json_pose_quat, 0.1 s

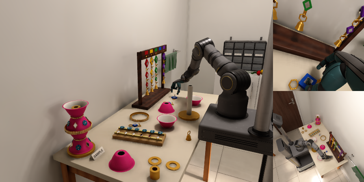R 466 -374 48, 14 22 -97, 89 -46 2, 30, tips 13 10 105, 13 68 106, 6 37 62. Base. Camera 17 1027 537, 46 -83 -31, -88 -47 -3
{"arm": {"position": [0.466, -0.374, 0.048], "rotation": [0.059, -0.847, -0.516, -0.118], "gripper": 0.030, "thumb": [0.013, 0.010, 0.105], "index": [0.013, 0.068, 0.106], "middle": [0.006, 0.037, 0.062]}, "base": [0.000, 0.000, 0.000]}

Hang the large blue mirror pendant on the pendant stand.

{"arm": {"position": [0.467, -0.374, 0.037], "rotation": [0.059, -0.847, -0.515, -0.119], "gripper": 0.031}}
